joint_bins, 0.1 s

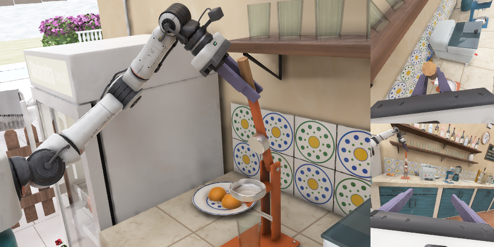R joints 13 54 11 78 -46 88 -76, 475 -353 1061, 34 94 -7, 94 -34 0, 128. L joints 25 116 10 80 -94 92 10, 358 687 1336, 48 50 -72, 50 -83 -24, 27. Torso joints 369. Camera 920 68 1536, -77 56 -30, 60 79 -9

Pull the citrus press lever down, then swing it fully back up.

128 128 128 128 128 128 128 255 124 128 129 121 126 124 138 0 128
